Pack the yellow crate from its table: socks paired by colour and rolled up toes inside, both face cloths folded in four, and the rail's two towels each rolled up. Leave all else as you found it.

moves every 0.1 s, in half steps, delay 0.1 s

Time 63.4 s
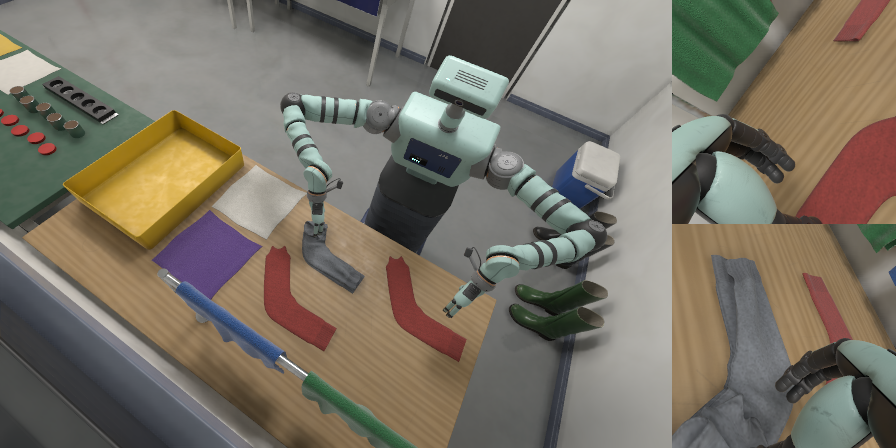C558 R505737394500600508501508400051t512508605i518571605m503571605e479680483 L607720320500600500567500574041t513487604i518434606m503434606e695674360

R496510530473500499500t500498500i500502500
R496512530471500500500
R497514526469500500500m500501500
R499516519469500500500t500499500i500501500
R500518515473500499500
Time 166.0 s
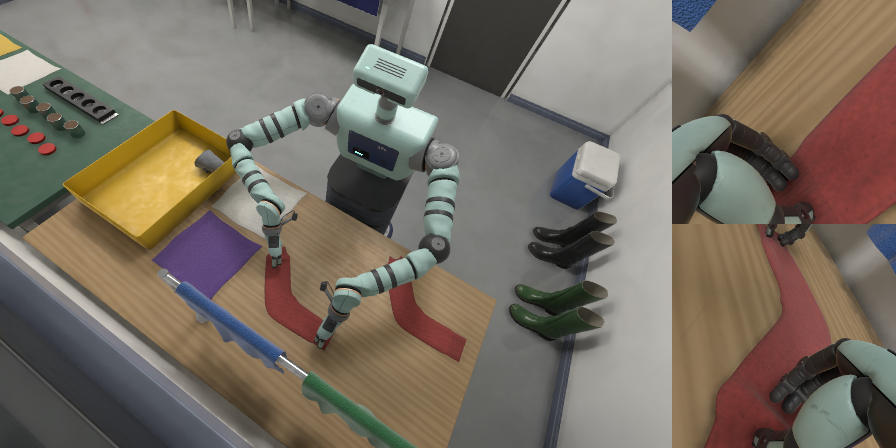C558 R472755367500600500508500400018t513526603i518555604m503558604e433704455 L514755303500600500547500588016t513473603i518446604m503444604e592698355

Rt502517493i499488496m500493498 Lt501485494i499510497m500506498
Rt501509497i500492498m500496500 L501500504t500492498m500504500
R501502502t501506499i500494499 Lt500496499i500505499
Rt501502500i500496499m500500501 Lt500498500i501504500m500501501
R501504502t500500501i500497500m500500501 L502502501t500501501i501502500m500500501
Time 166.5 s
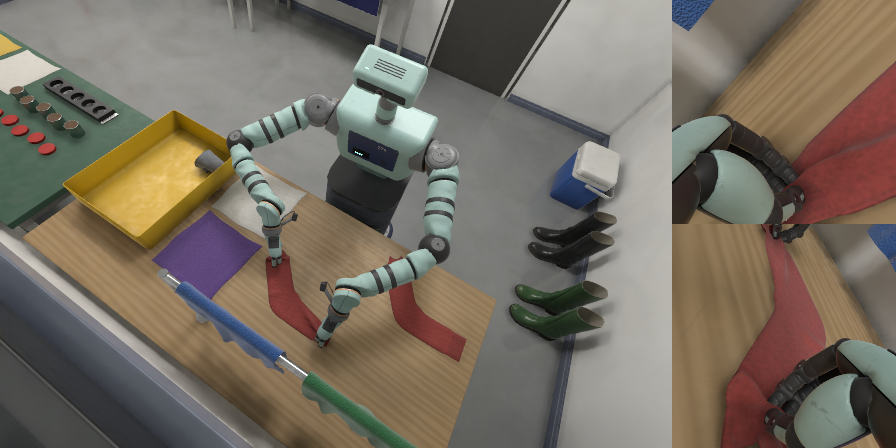C558 R472755367500600499508499400000t514537601i517549603m503550603e433705455 L514755303500600500547500588001t514464601i517451603m503451603e591698355

Rt500497502i500499501 Lt499503502i500501501
Rt500496502i500500501m500501502 Lt499504502i500500501
Rt500496502 L501504502i500499501m500499501
Rt500496501i500502500 Lt500504501
Rt499494502i500502501m500500501 Lt499505502i500498501m500499501
Rt500498501m500501501 Lt500501501i500499501
R501504502t500502499i500499500m500500501 L503504503t500496499i500502499m500500501
Rt501507498i500497499m500499500 Lt501492498i500504499m500501500
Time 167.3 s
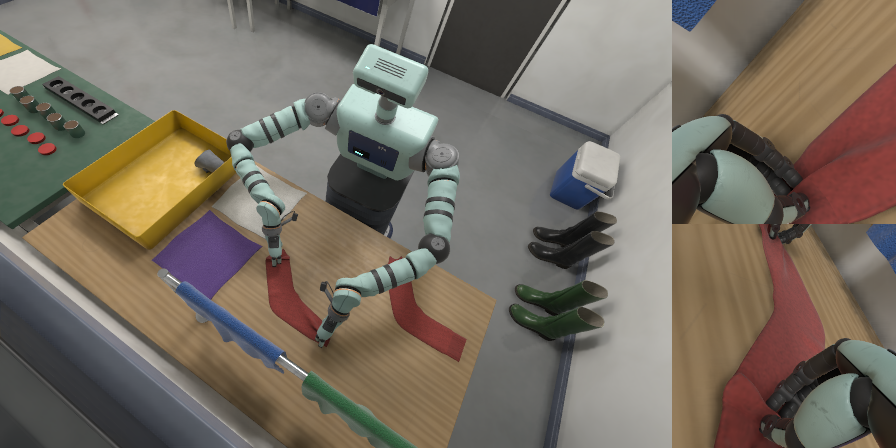C558 R472755367500600499508499400003t513533603i517548604m503550604e433705455 L514755303500600500547500588005t513468603i517452604m503451604e591698355

Rt501508497i500495498m500498499 Lt501491497i500505498m500502499
Rt501514494i500491496m500496498 Lt501486495i500509497m500504499
Rt502519491i499487495m500494498 L501502502t502482491i499512495m500506498
Rt503521489i499486494m500494498 Lt503478488i499515493m500507497
Rt503521489 L501504502t503477488i499516493m501507497
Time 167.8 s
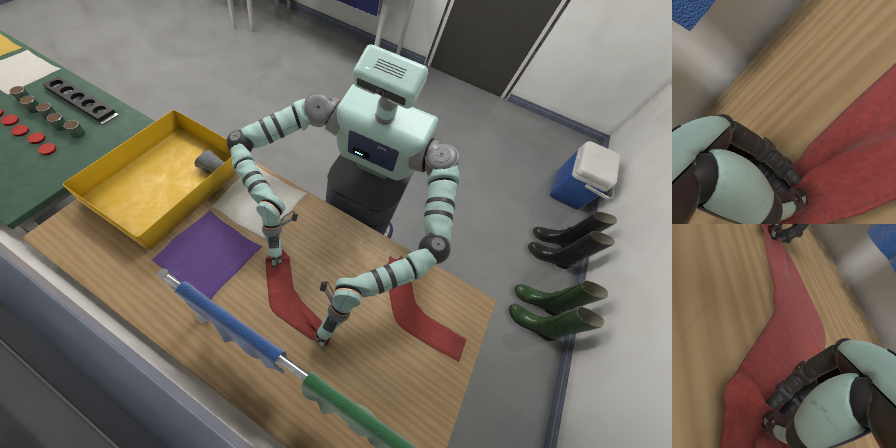C558 R472755367500600499508499400000t513537602i517547604m503547603e433705455 L514755303500600500547500588000t513465603i517453604m503453604e591698355

R499504502t504522488i500484493m501494497
Lt503477487i500517492
Lt502476487m500506497
Ri494488495m500493498 Lt502476487
Rt503521489
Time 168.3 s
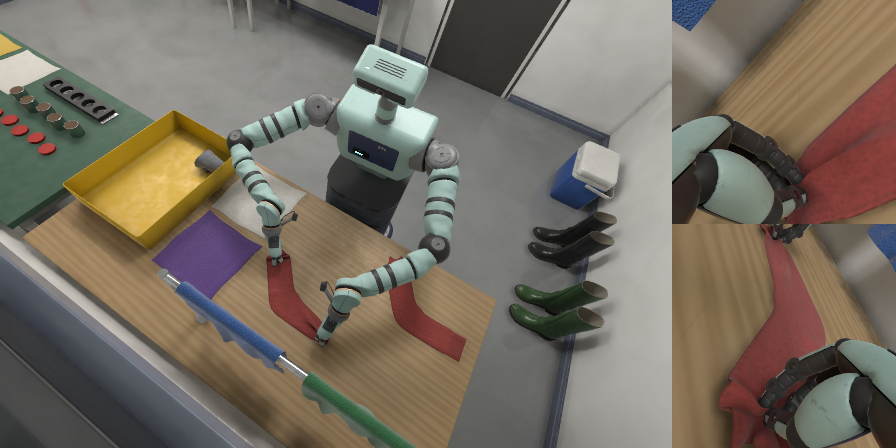C558 R472755367500600499508499400000t513539601i523543603m504547603e433705455 L514755303500600500547500588000t514464602i520453604m504455603e591698355

Lm500505498
Ri497486493 L501504502500500500500
Rt505521488m501492497
Lt502476487
R499500502 L501500502
R499494502t505522488 L501494502
R498486501 L501486502i496517492
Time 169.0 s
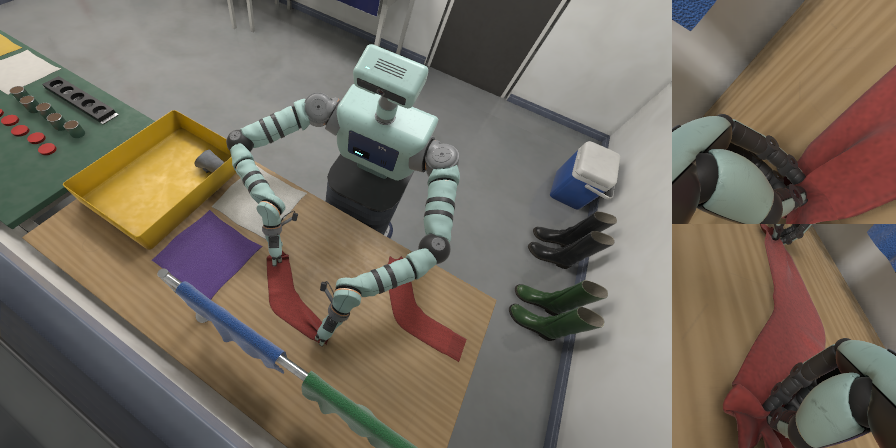C558 R472755367500600500508500400000t511540602i519544604m504546604e433704455 L514755303500600500547500588000t514464602i520453604m504456603e592698355

R501478502i498485493 L503478503
R503472503 L503470503m500505497
R503468503 L503466503i498518492
R502464501i499484492m500491496 L501464504
R502462501t506523487 L501462504
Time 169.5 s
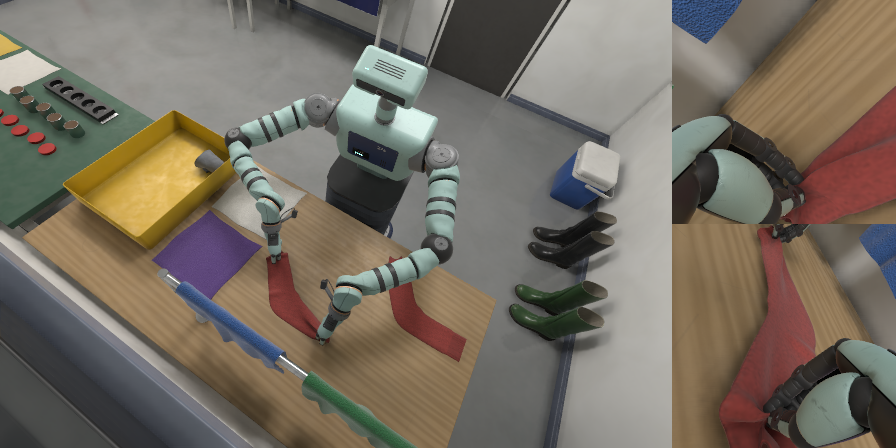C558 R472749367500600500508500400000t511540602i517544604m504547604e432700455 L514749303500600500547500588000t512463602i517453605m503457603e593694354

R502460506 L505460505i500519491m501505498
R504456507 L506458507t505476487
R507454509 L505454511
R507452509 L508450512
R509448510 L508446512
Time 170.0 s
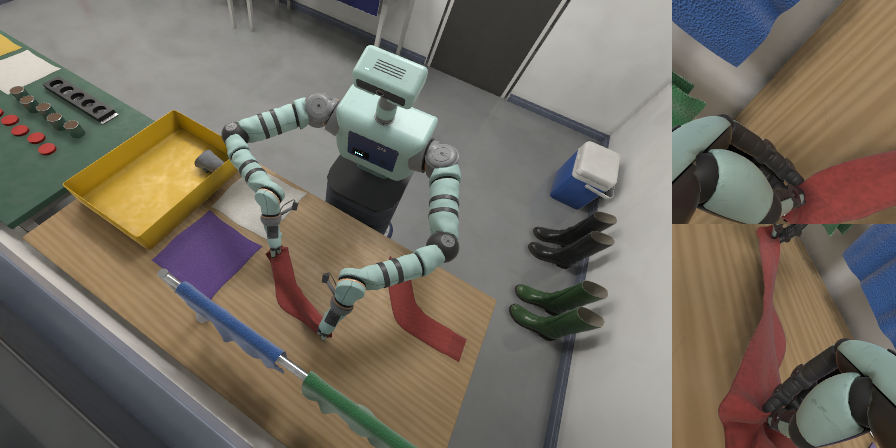C558 R472739368500600500508500400000t510540602i518544604m502547604e431695455 L514739304500600500547500588000t513463603i518453605m504457603e595690354

R510444512 L508444514
R510440514 L509442516
R510438514 L509438518m500506497e506464500
R510442514 L509442518
R510446512 L511444516
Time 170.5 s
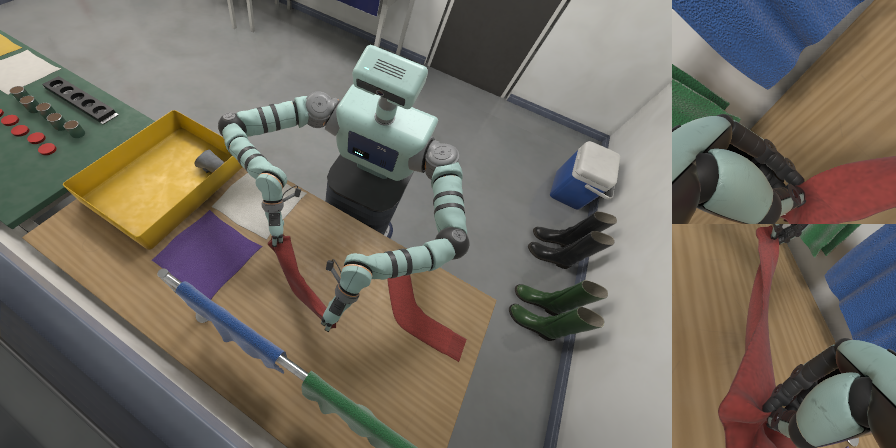C558 R474724371500600500508500400000t510540602i518544604m502547604e430686456 L516724308500600500547500588000t513463603i518453605m504457603e599681353

R507454510 L508454512
R507464509 L507466509
R505480505 L504480507
hold
hold
